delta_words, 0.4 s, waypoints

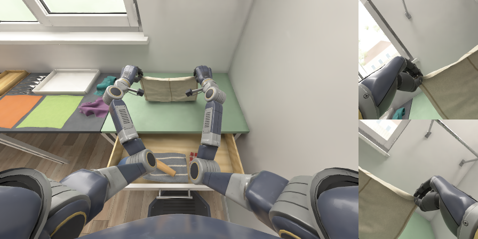R 95 409 590, -13 68 72, -11 -73 67, 0, tips 15 45 122, 21 57 126, 4 56 125, -12 49 121, -28 53 109. L -219 408 590, 13 69 72, -12 73 -68, 0, tips 16 -45 122, 22 -57 126, 4 -55 124, -12 -56 121, -27 -53 110. Base. Head 0 54. Camera 1426, 0 81 58, 100 0 0

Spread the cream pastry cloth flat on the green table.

R down 30 near 30 tipaway 2t501512495i499489496m501498499r500501500l500500500 L down 30 near 30 tipaway 3t501491496i499510496m500502499r500500500l500500500 B500500500
